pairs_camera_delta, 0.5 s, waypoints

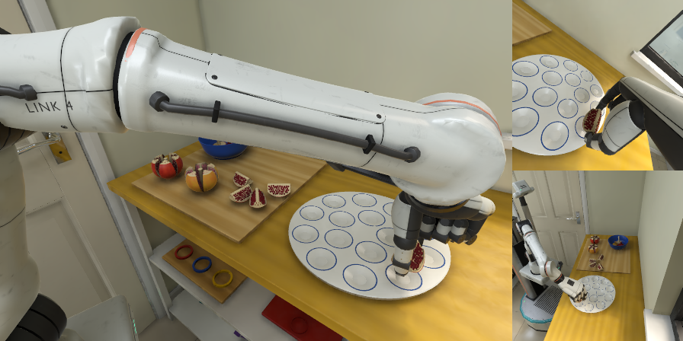R 272 143 473, 8 87 48, 69 -40 60, 37, tips 22 27 176, 21 106 178, 9 64 89, -14 61 79, -31 60 72. Base. Camera 452, -9 -87 -48

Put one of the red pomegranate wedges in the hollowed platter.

position x=+3 y=+30 z=+15 grip=-15 thumb thumb_x=+0 thumb_y=+5 thumb_z=+0 index index_x=+1 index_y=-5 index_z=+0 middle middle_x=+0 middle_y=+0 middle_z=+0 ring ring_x=+0 ring_y=+0 ring_z=+0 little little_x=+1 little_y=+0 little_z=+0 | base forward=+0 left=+0 turn_left=+0.0
